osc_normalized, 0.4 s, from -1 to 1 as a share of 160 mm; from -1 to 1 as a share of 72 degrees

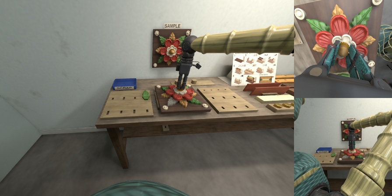R 738 -22 87, 0 -1 -100, -100 8 0, 29. Camera 133 25 405, 76 24 -60, 30 -96 0

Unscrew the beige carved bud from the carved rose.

[-0.002, -0.002, -0.005, 0.000, 0.002, 0.648, 0.68]
